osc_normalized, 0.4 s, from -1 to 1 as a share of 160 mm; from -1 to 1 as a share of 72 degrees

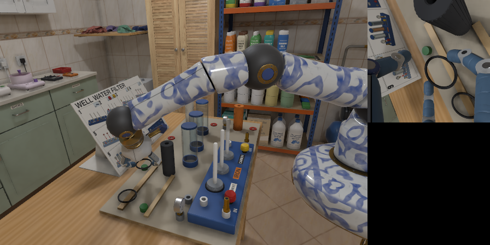R 679 133 900, 23 -58 -78, -32 72 -62, 61, tips 0 -38 146, 34 20 147, -34 19 147. Base. Camera 304 675 1308, 35 -84 -41, -93 -37 -4

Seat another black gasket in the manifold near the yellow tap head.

[-0.221, -0.176, 0.498, 0.029, 0.059, -0.146, 0.17, 0.000, 0.000, 0.000, 0.000, 0.000, 0.000, 0.005, -0.008, 0.002, 0.000, 0.000, 0.000]
